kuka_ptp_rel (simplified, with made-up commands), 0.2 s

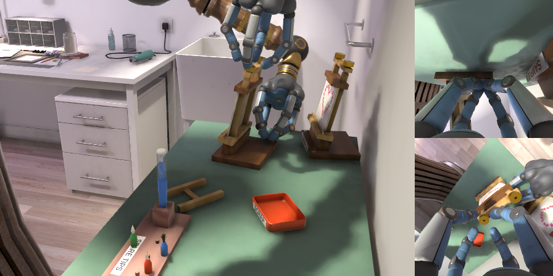R joints -6 48 -59 80 52 -106 83, 568 212 1080, -17 6 -98, 96 -23 -18, 44, tips 0 -31 179, 32 0 179, 0 32 179, -32 0 179. L joints 46 46 -79 37 97 -86 -170, 625 309 853, -24 -71 -67, 82 22 -52, 3, tips 0 8 175, 10 -4 175, -2 -15 179, -14 -1 178. Torso joints 586. Camera 555 -733 1283, -8 92 -39, 100 9 1

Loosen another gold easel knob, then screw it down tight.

R: PTP_REL {A1 -0.07, A2 -0.43, A3 -0.37, A4 -0.23, A5 -0.79, A6 0.67, A7 -0.28}
R: GRIP(43.4)
L: GRIP(6.9)
L: SET_index({index_x 1.6, index_y -0.2, index_z 1.0})
L: SET_middle({middle_x 0.1, middle_y -1.8, middle_z 1.0})
L: SET_ring({ring_x -2.3, ring_y 0.3, ring_z 0.4})
